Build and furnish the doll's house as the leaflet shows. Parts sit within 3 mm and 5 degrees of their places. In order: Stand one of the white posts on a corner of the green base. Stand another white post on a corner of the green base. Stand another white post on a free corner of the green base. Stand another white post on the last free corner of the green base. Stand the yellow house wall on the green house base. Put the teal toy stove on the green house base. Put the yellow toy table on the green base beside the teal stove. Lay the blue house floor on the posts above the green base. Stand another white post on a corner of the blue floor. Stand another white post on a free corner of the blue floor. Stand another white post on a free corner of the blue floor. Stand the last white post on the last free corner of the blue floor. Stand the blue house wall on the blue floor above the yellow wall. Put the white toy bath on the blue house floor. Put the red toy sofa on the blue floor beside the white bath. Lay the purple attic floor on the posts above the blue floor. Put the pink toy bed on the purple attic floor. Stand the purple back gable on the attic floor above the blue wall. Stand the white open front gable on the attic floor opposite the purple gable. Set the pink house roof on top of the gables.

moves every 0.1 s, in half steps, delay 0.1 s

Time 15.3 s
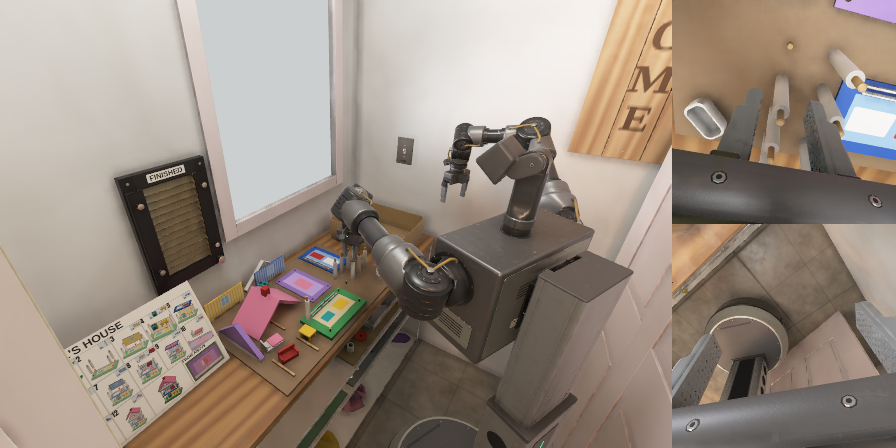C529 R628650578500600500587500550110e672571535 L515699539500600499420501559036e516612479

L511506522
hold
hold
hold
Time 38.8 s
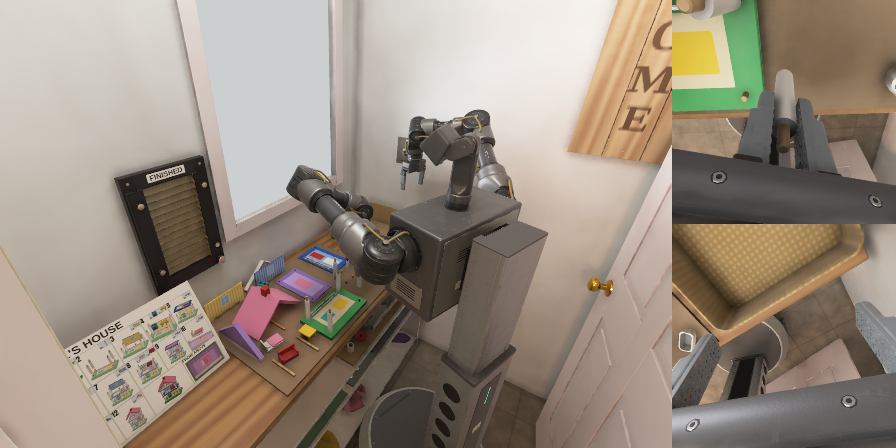C529 R590650614500600500582500557110e638571576 L522704511501600500578499563017e474599497

L498506435
L498516461
L500514484
hold
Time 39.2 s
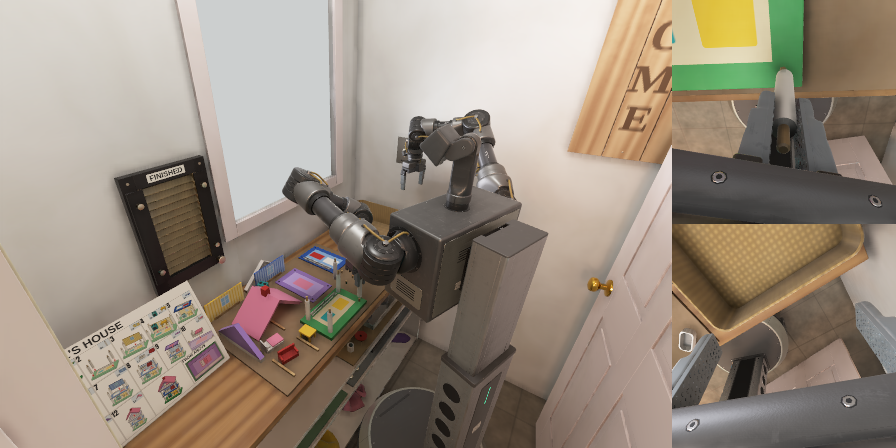C529 R590650614500600500582500557110e638571575 L521705499501600500578500563017e471600495

hold
hold
L500502500
L498506502
L498510502
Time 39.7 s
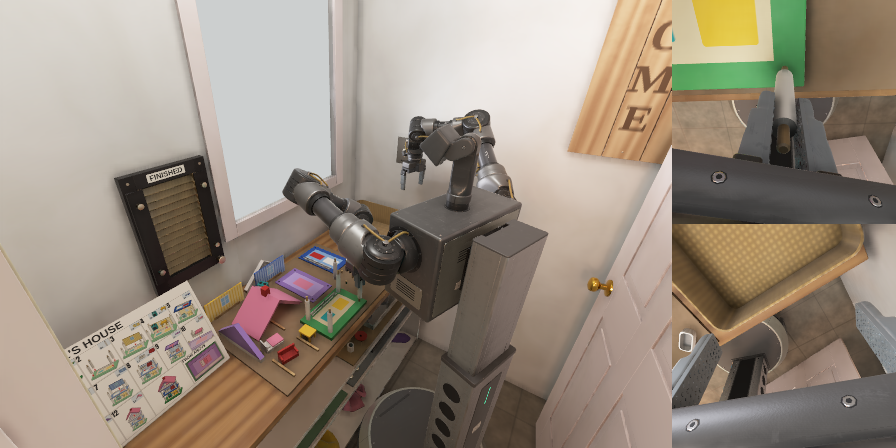C529 R590650614500600500582500557110e638571575 L522706498501600500578500563017e471601495

L500510500
L500510500
L500510500
L500510500
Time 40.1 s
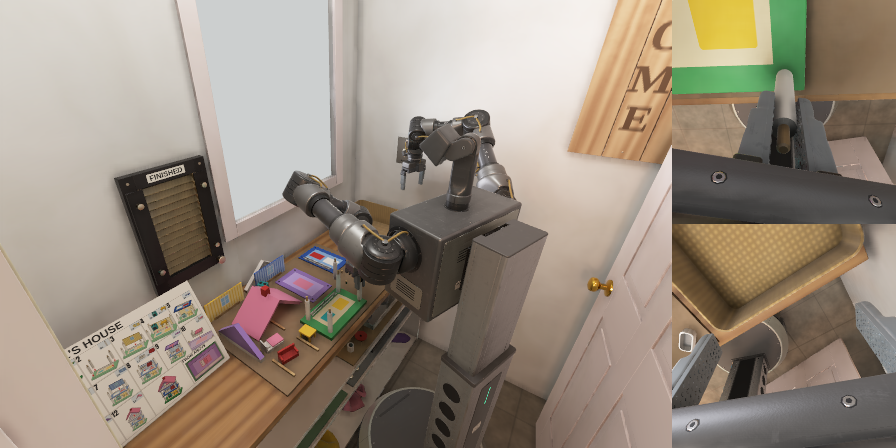C529 R590650614500600500582500557110e638571575 L521708499501600500578500563017e471604495

L500510500
L500510500
L500510500
L500506500
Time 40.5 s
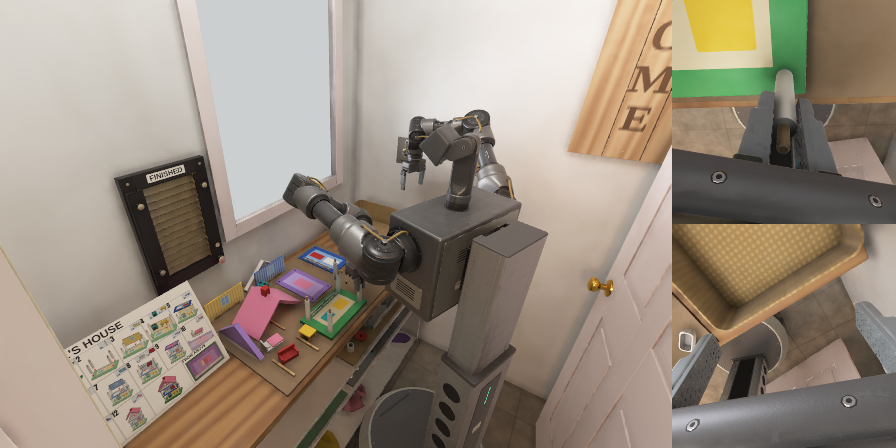C529 R590650614500600500582500557110e638571575 L521710499501600500578500563017e471605496

L500502498
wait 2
L500500500
hold
L500502500
L500504500500500500512
hold
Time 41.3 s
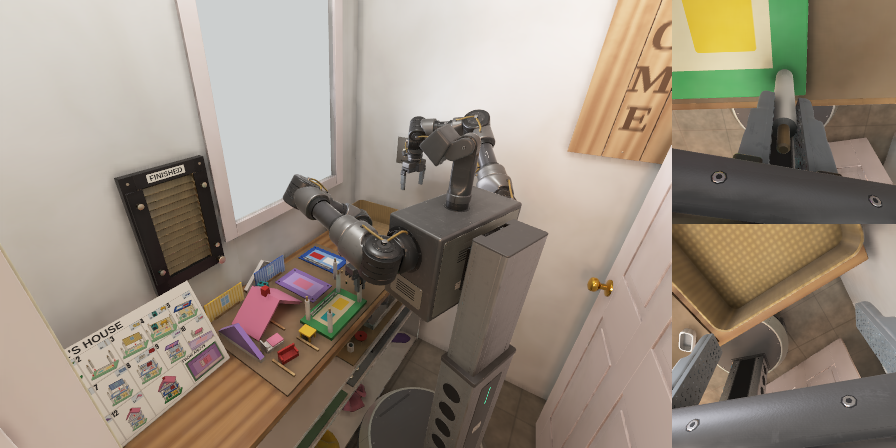C529 R590650614500600500582500557110e638571575 L521711499501600500578500563017e471607496

hold
hold
L500496498
L500482498
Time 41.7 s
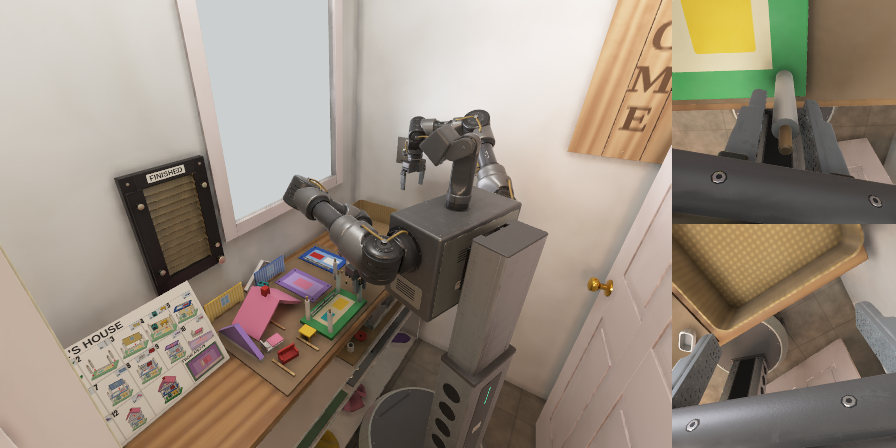C529 R590650614500600500582500557110e638571575 L521712499501600500578500563029e471607496

L500464500
L496438501e499436482
L490420499500498500497e493416469
L476418496500490500497
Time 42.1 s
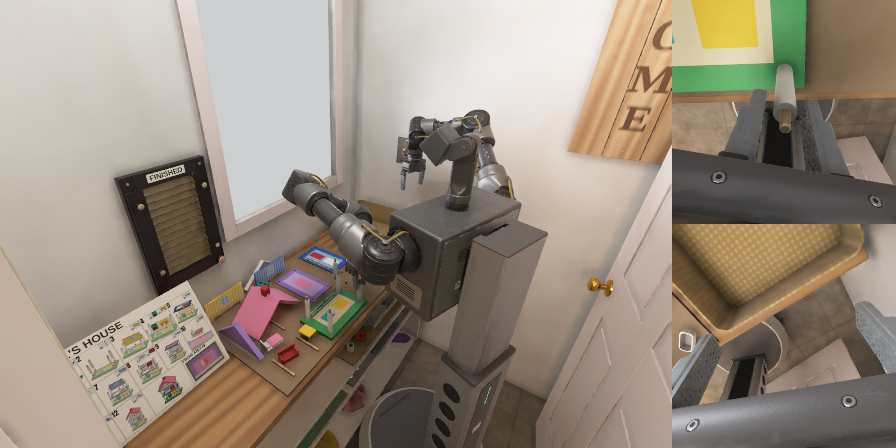C529 R590650614500600500582500557110e638571575 L521704499501600500578500563029e471600494

L460430494500482500500
L446452494500472500500
L436470493500466500495
L430486494500462500500
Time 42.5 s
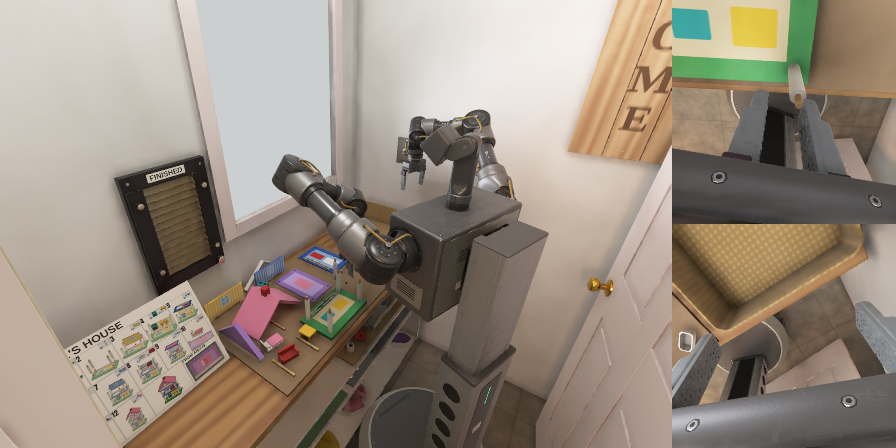C529 R590650614500600500582500557110e638571575 L514690498501600500570499572026e465586483

L428494493500462500496
L428498493500462500500e457500439
L428500491500462500500
L428502493500462500500
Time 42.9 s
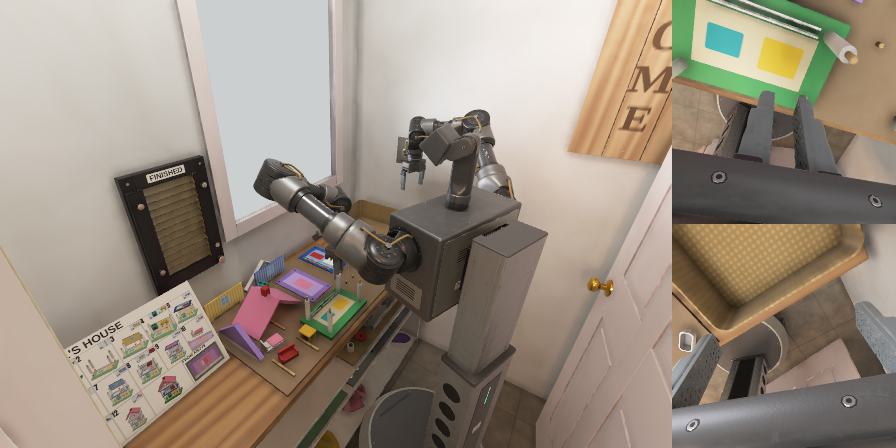C529 R590650614500600500582500557110e638571575 L499688497501600501548499588017e454585470

L428502493500462502500
L426502493500462502500
L428502493500462500500
L430502494500464500500
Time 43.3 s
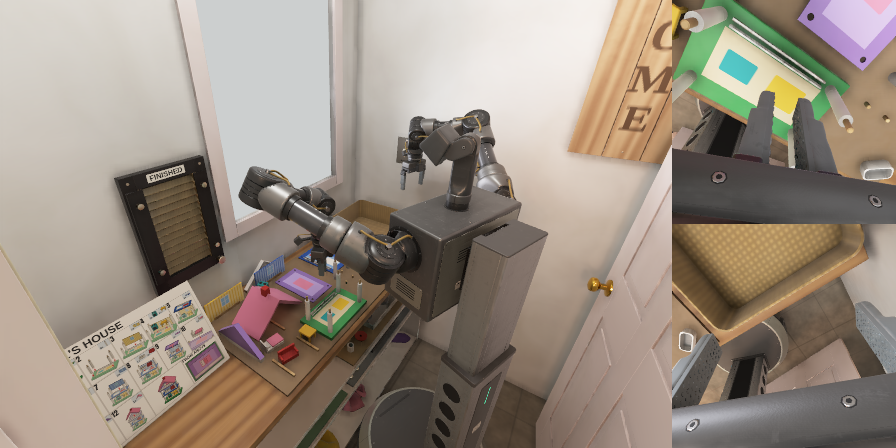C529 R590650614500600500582500557110e638571575 L482688495501600501518499598017e445588454

L428502491500464502500e473524449
L428500491500462502500e475526452
L428502491500462500500e480520455
L428502493500462500500
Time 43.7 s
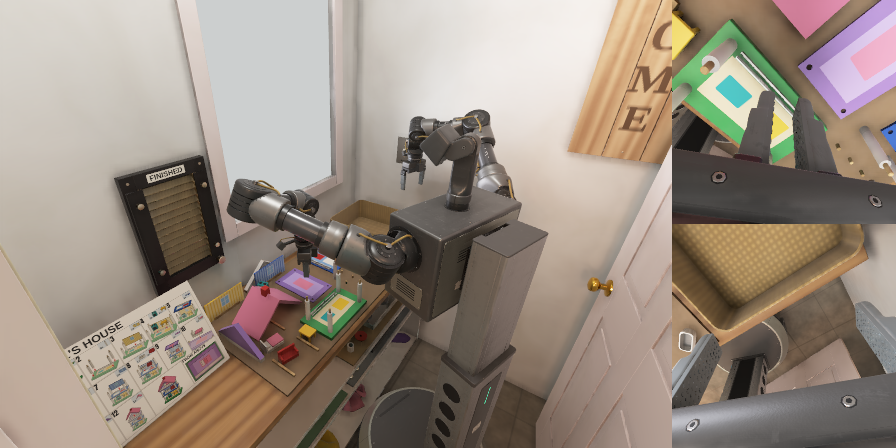C529 R590650614500600500582500557110e638571575 L469689494500600501495499600017e441592446

L428502493500462500500
L428500493500462502500
L428502493500462502500
L428502493500462500500
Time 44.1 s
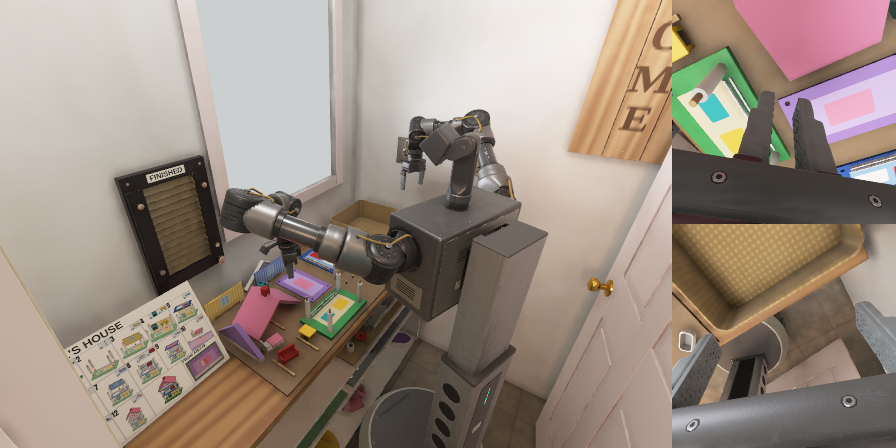C529 R590650614500600500582500557110e638571576 L452689492500600501464499593017e438595437

L426502493500462500500
L428502491500462502500e496506485
L428502491500462502500e498504490
L428500493500462502500e499504496
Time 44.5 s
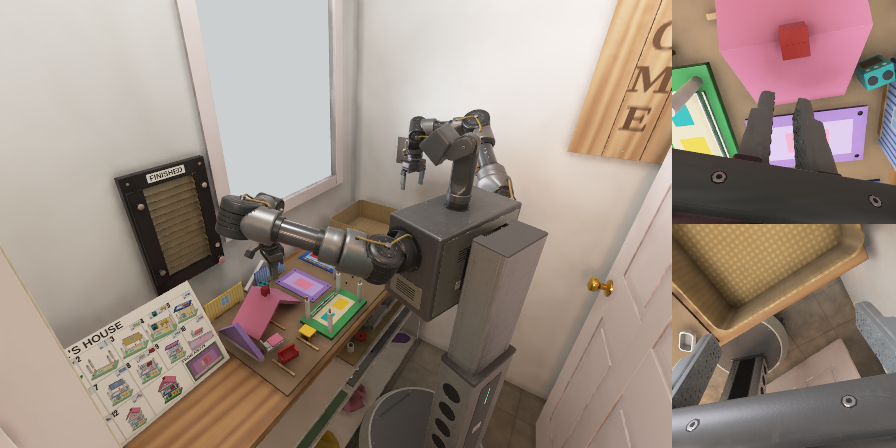C529 R590650614500600500582500557110e638571576 L439689491500600500443500582017e437597434

L428500493500462500500
L426502493500468500500
L420502492500472500500
L408502490500484502500
